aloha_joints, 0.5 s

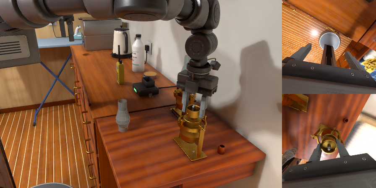R joints 108 63 -122 86 -74 9 -87, 489 -551 148, 0 0 -100, 32 -95 0, 47. L joints 123 11 -92 142 -66 22 -135, 305 86 294, 0 0 -100, 0 -100 0, 110. Torso joints 841. Camera 9 -960 490, 51 75 -43, 83 -56 1
[2.144, 0.195, -1.614, 2.479, -1.150, 0.391, -2.356, 1.00, 1.877, 1.098, -2.129, 1.498, -1.296, 0.154, -1.512, 0.42, 0.841]

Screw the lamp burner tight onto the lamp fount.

[2.146, 0.196, -1.614, 2.475, -1.150, 0.395, -2.359, 1.00, 1.849, 1.101, -2.088, 1.487, -1.315, 0.145, -0.398, 0.40, 0.840]
